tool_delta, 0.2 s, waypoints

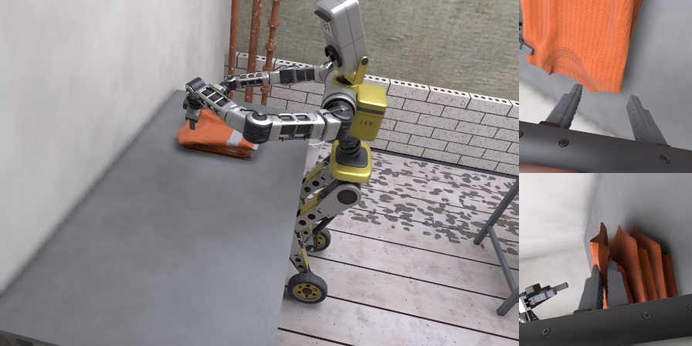R -172 906 1560, -54 29 -79, 6 95 31, 8. L -176 797 1270, -9 89 44, -18 42 -89, 60. Base. Camera 1778, 6 63 77, 99 -10 0

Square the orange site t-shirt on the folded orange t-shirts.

R499500505497500498497 B500500500
